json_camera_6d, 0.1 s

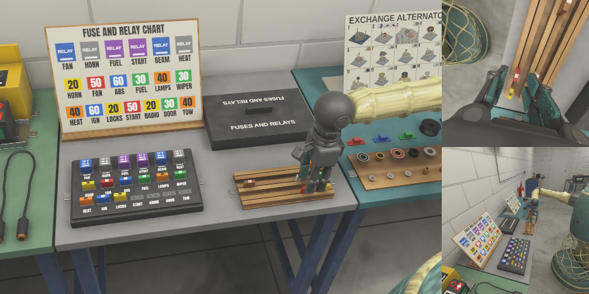R 232 82 1162, -6 70 72, -20 -71 68, 40. Base. Camera 1747, 6 -70 -71
{"arm": {"position": [0.232, 0.082, 1.162], "rotation": [-0.978, 0.104, -0.180, -0.200, -0.710, 0.675], "gripper": 0.040}, "base": [0.000, 0.000, 0.000]}

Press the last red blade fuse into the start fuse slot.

{"arm": {"position": [0.231, 0.084, 1.165], "rotation": [-0.978, 0.104, -0.180, -0.200, -0.710, 0.675], "gripper": 0.040}, "base": [0.000, 0.000, 0.000]}
